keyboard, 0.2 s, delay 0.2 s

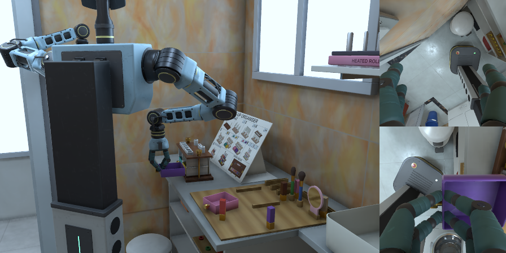R -134 478 1368, 2 100 0, 97 -2 25, 0, tips 18 -5 130, 19 7 131, -19 6 131, -19 -6 131. L -497 117 1588, 0 100 0, 93 0 -36, 112, tips 19 66 131, 19 -66 131, -19 -66 131, -19 66 131. Base. Camera 568, 0 21 98, 100 1 0

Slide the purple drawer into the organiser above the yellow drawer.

R> d3 r2 w24
